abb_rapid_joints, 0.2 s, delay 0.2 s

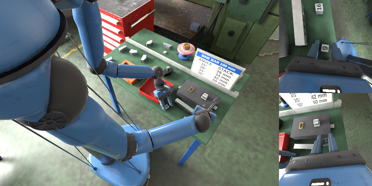R joints -15 4 85 35 -51 132, 558 11 114, 49 59 -65, 77 -64 -1, 23. L joints 0 -17 96 34 -66 106, 374 103 21, 26 -51 -82, -89 -45 0, 42. Torso joints 845. Base. Camera 223 -366 848, -1 58 -82, 100 -6 -6
T_ROB_R: MoveAbsJ [-14.5,4.3,84.8,35.1,-51.0,131.6], vmax, fine, tool0;
T_ROB_R: g_MoveTo 22.8;
T_ROB_L: MoveAbsJ [0.1,-16.6,95.7,33.7,-66.0,106.2], vmax, fine, tool0;
T_ROB_L: g_MoveTo 42.1;
Set_torso [845.0];
Set_base [0.0,0.0,0.0];

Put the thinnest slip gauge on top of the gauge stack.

T_ROB_R: MoveAbsJ [-14.5,4.3,84.9,35.1,-51.0,131.6], vmax, fine, tool0;
T_ROB_R: g_MoveTo 13.3;
T_ROB_L: MoveAbsJ [0.1,-16.6,95.8,33.7,-66.0,106.2], vmax, fine, tool0;
T_ROB_L: g_MoveTo 13.1;
Set_base [-0.2,0.0,0.0];
